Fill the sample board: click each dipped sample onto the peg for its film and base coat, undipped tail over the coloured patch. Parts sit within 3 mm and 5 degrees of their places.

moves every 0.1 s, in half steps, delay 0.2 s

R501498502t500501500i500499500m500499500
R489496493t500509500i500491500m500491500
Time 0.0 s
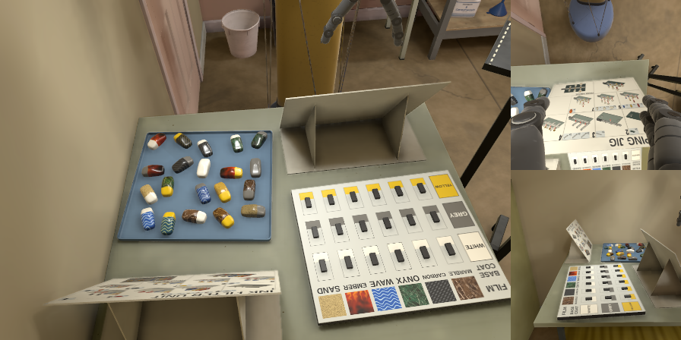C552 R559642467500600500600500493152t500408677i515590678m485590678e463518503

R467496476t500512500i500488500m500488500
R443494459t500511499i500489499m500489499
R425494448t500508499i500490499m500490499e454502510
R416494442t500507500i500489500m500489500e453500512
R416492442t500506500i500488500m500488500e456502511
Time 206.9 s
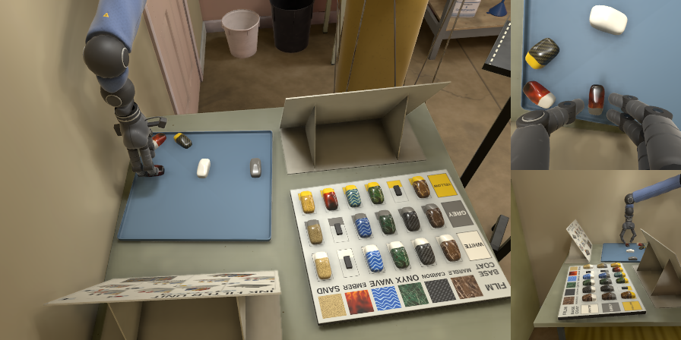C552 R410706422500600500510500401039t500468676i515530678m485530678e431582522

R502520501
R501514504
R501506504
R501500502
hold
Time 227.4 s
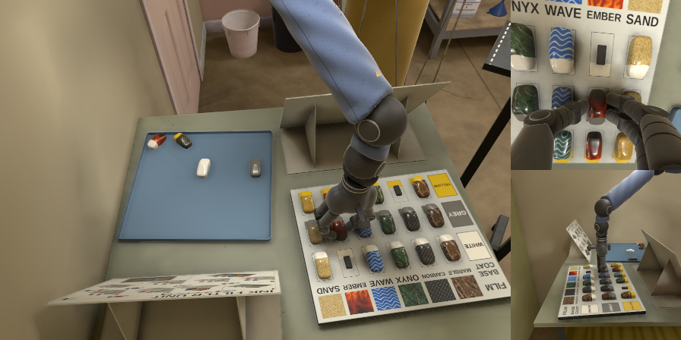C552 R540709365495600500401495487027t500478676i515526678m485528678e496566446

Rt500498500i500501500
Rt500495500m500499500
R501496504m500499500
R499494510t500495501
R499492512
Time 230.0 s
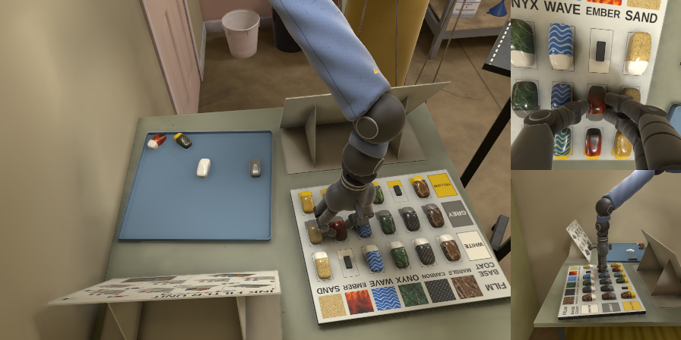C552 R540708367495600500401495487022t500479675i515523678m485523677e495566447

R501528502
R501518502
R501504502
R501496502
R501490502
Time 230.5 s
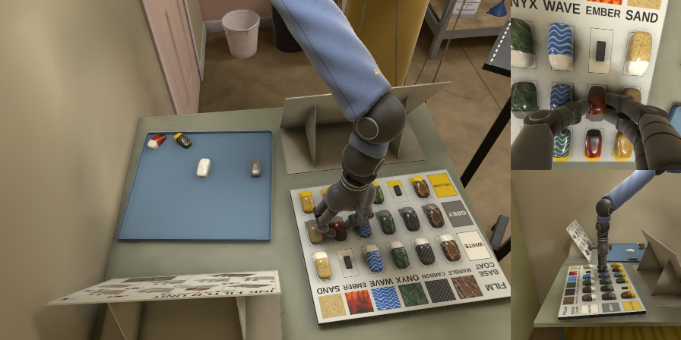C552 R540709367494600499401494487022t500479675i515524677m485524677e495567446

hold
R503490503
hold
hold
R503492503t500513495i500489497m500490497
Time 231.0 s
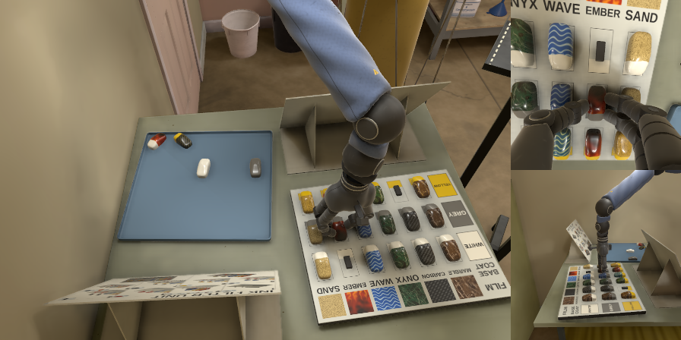C552 R539708367495600500401495487022t500479675i515523677m485523677e495566447

R503494503t500500499i500499500m500499500
Rt500499500i500501500m500501500
Rt500497500i500502500m500502500
R501492502t500497500i500503499m500503499
R501484502t500493500i500505499m500505499
R501468502t500494501i500504500m500504500
R499458504500504500500t500495501
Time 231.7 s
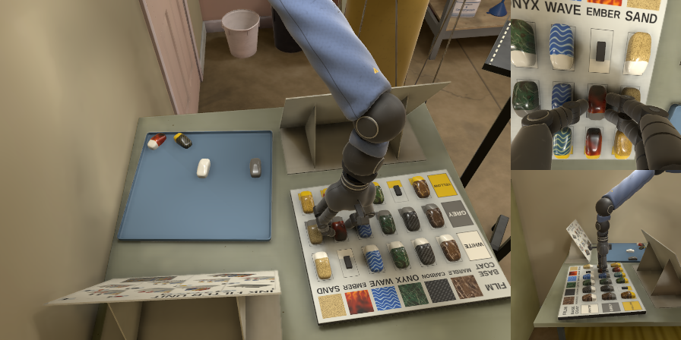C552 R540708367495600500401495487028t500476676i515526678m485526678e494565447

R484466514500524500500t500497501
R464480525500546500500i500501500
R444488537501558498500e450512532
R430492545501564498500t500499500e439512541
R421494553500566500500
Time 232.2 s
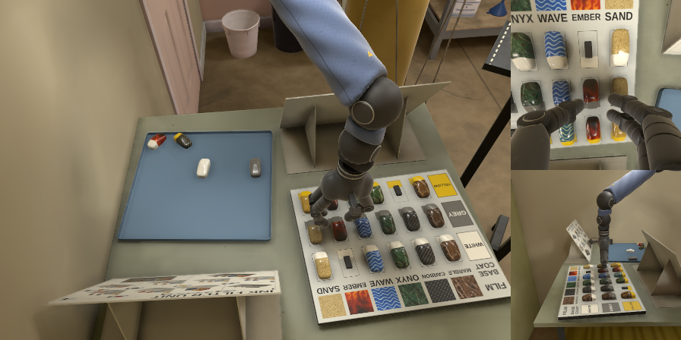C552 R536700369495600500400495504038t500469677i515530678m485530678e489562451

R418494556500568500500
R418496556500568500500
R416498556500566500500
R419498554500566500500
R416496556500566500500e441514563
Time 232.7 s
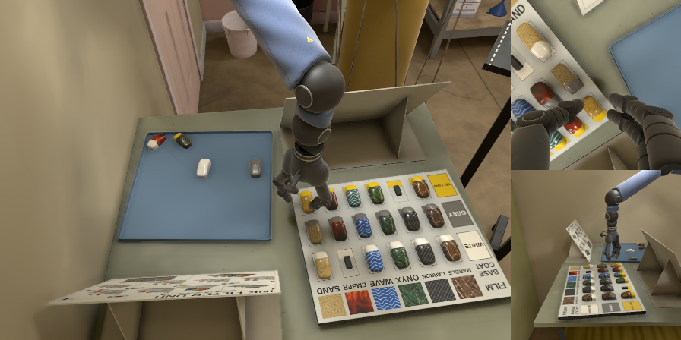C552 R514700383497600502422497562040t500468677i515530678m485530678e468565466

R416496558500566500500e443512565
R418496556500566500500e447514566
R418498558500566500500
R418498556500566500500
R417494554500566500500
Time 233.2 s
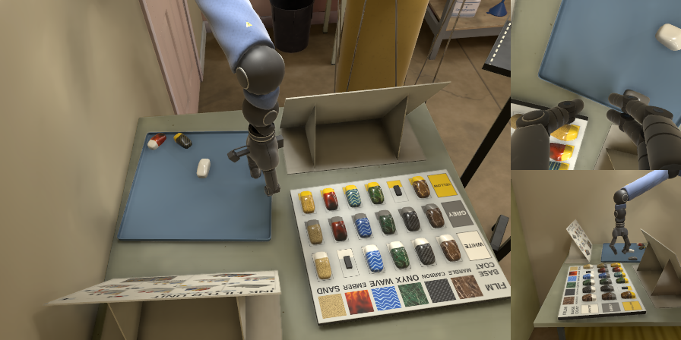C552 R491699398500600503473497596040t500468677i515531678m485530678e451568486

R416496558499566502500
R416496558499566502500
R418496556499566502500
R418498556500566500500
R418496556500568500500
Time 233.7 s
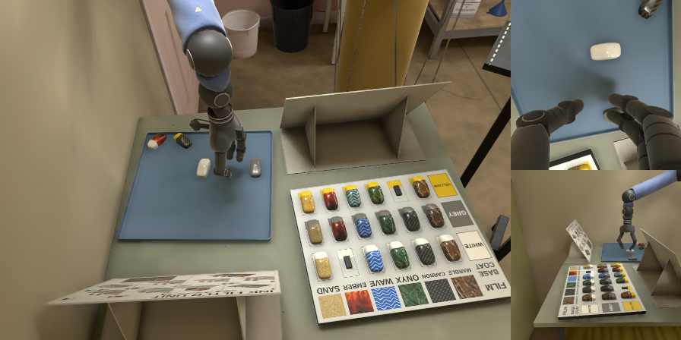C552 R468699413501600502535498594040t500468677i515531678m485530678e437572508

R418496556499566502500
R419496554501566502500e482500559
R416496556501566502500
R417496554499566502500
R418496558499566502500
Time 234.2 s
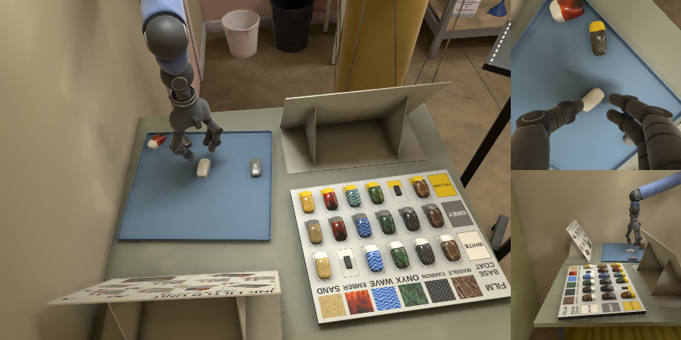C552 R445700428502600501584498555040t500468677i515531678m485530678e429574528

R418496558499566502500
R418500556501566502500
R419504553501566502500
R432510546499566502500
R446516539499564502500
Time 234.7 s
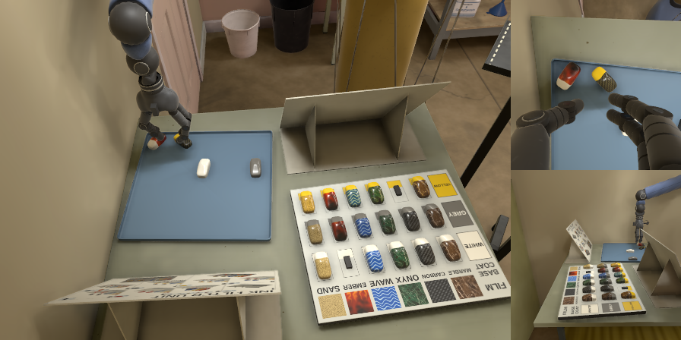C552 R421700443501600500600499494040t500468677i515531678m485530678e425576545

R468516525499550502500
R486516513499536502500
R496512505499520502500
R501508502
R503502503500500500500
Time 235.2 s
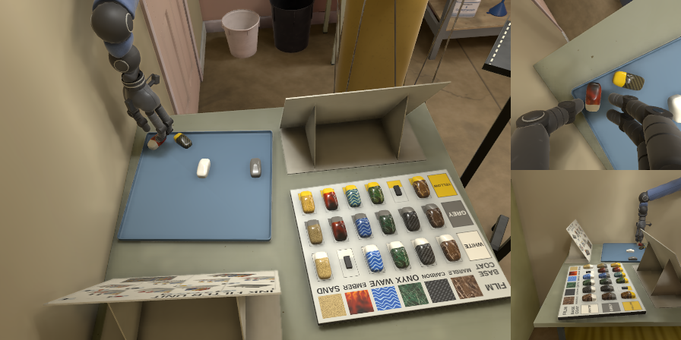C552 R408705451500600500584500446040t500468677i515531678m485530678e424577551

hold
hold
R502494501
hold
hold
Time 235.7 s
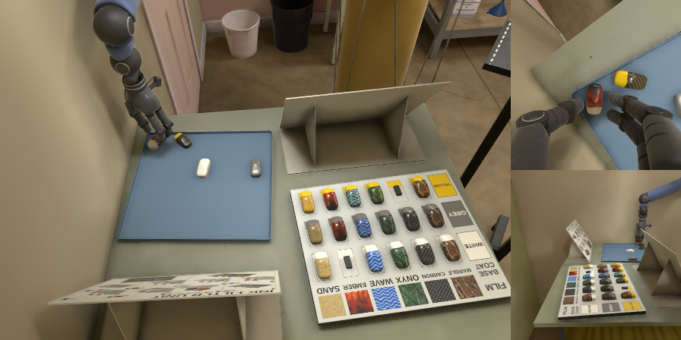C552 R408706451500600500582500443040t500468677i515531678m485530678e424577551

R504496501
hold
R504496501
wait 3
R502508501500496500500
R502520501500492500500
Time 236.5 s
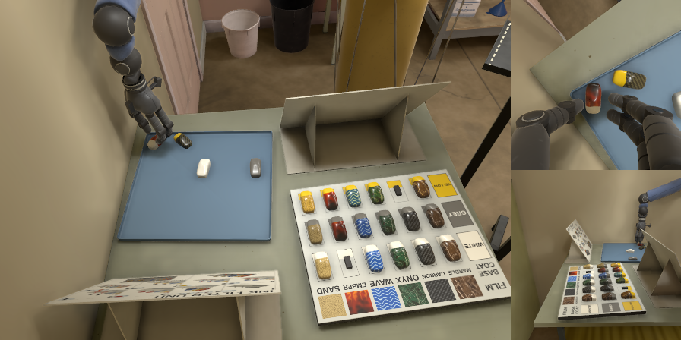C552 R409706451500600500582500443040t500468677i515531678m485530678e425577550

R502524501
R501522502
R501514502
R504506501
R503500503
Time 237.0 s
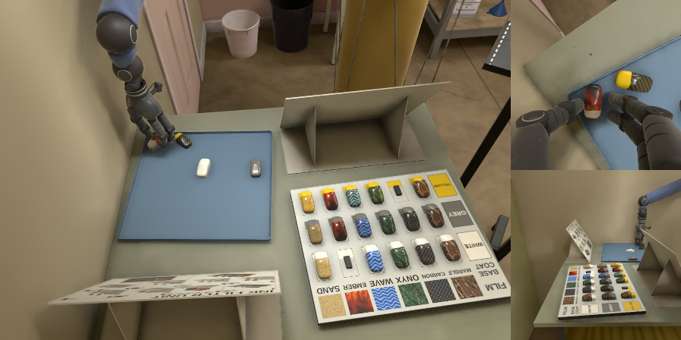C552 R408712450500600500584500446040t500468677i515531678m485530678e425578548

hold
hold
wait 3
R501498502
hold
hold
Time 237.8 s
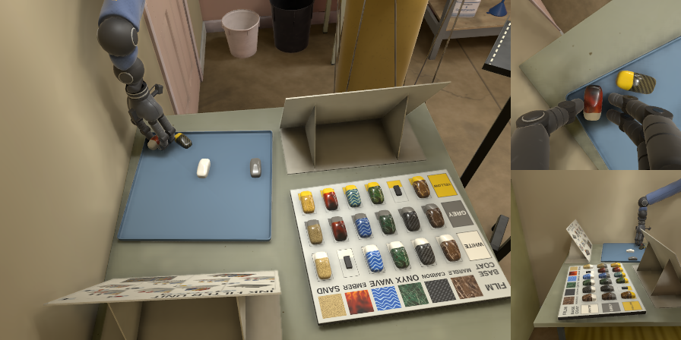C552 R408713450500600500584500446040t500468677i515531678m485530678e425578548

hold
Rt500505500i500496500m500496500
hold
Rt500505500i500496500
Rt500505500i500496500m500496500
Rt500505500i500496500m500496500
Rt500505500i500496500m500496500
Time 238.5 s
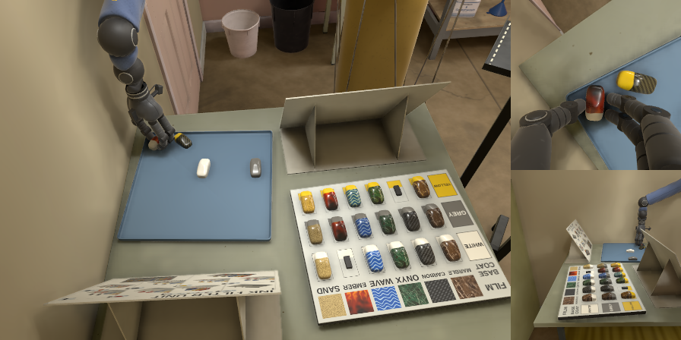C552 R408713450500600500584500446031t500473677i515527678m485526678e425578547

Rt500500499i500496500m500501500
Rt500510496i500494498m500494498
Rt500520492i500487495m500486495
Rt500527488i500481492m500479492
R503492503m500480493
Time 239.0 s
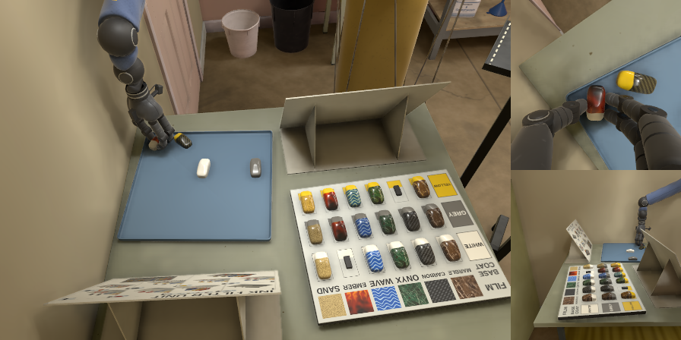C552 R408713450500600500584500446026t500476676i515524678m485525678e425578547

R503484503t500525489i500480493m500480493
R501472502
R502460501
R512452493500488500500
R530452481500464500500
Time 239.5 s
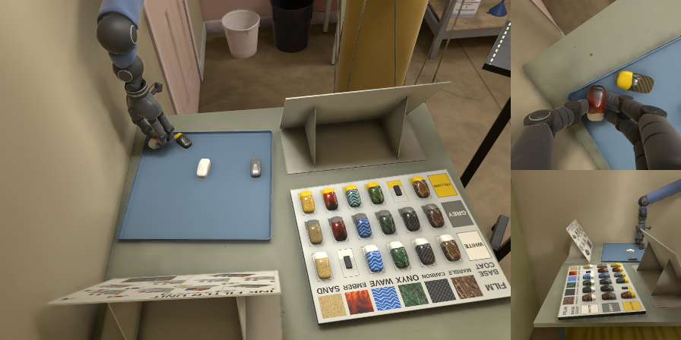C552 R408710451500600500584500446023t500478676i515523677m485524677e425578550

R549460464500446500500
R568470450501438498500
R578482441502436499500
R586490435500434500500
R588496435500436500500
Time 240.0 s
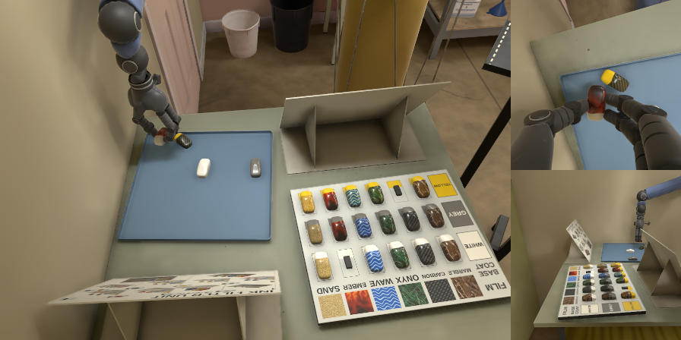C552 R418700443500600500598499479023t500478676i515523678m485524677e425577546

R588498435501436498500
R589498433501434498500
R589496433501434498500e530470407
R591496434501434498500e535466404
R595492426499428498500e542476401
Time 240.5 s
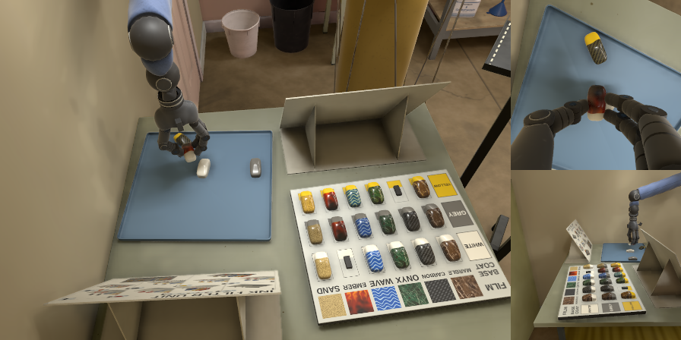C552 R443700423501600501589499545023t500478676i515523678m485524677e431576522

R594492428500432500500e545488404
R588498437500436500500
R588496435501436498500
R589496433501434498500
R589498433500434500500
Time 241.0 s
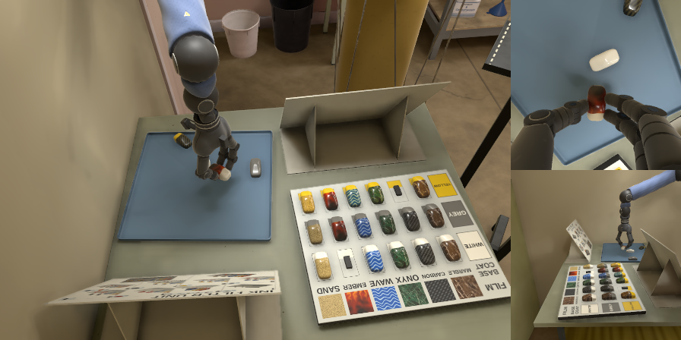C552 R465700406501600502551498586023t500478676i515523678m485524677e440572502

R588498435500436500500
R588496435500436500500e567490413
R588496435498436499500e573488416
R591496434498434499500
R588498435500434500500
